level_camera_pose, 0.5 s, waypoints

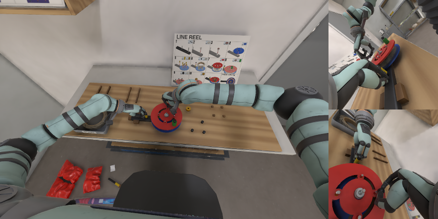R 14 497 363, -1 100 1, -65 -1 76, 4, tips 15 26 90, 15 47 92, 5 38 53. L -126 547 329, 28 96 6, -94 29 -17, 0, tips 13 -43 102, 18 -47 106, 3 -41 103. Base. Camera 587, -1 83 56, 100 1 0
R504624341499600501435499576004t500500500i500500500m500500500 L468637332528596506406529483000t500500500i500500500m500500500 B500500500

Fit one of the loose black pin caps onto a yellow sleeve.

R503628341499600503435497576000t500506498i501493497 L468641332527596505405528483000t501495498i499509496m501504500
